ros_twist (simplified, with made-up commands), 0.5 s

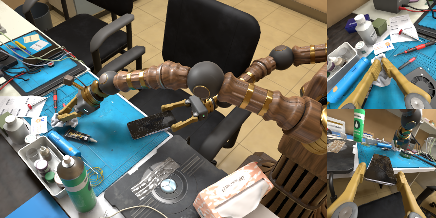R 443 361 17, 40 91 -9, 91 -41 0, 76. L 678 623 52, 49 64 -60, 79 -61 0, 2. Camera 26 848 783, 45 -49 -75, -72 -69 2

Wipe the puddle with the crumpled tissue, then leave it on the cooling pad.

right_twist: {linear: {x: 0.000, y: 0.000, z: 0.000}, angular: {x: 0.00, y: 0.00, z: 0.00}}
right_gripper: {position: 0.074}
left_twist: {linear: {x: -0.080, y: -0.110, z: 0.004}, angular: {x: -0.32, y: 0.19, z: 0.38}}
left_gripper: {position: 0.005}
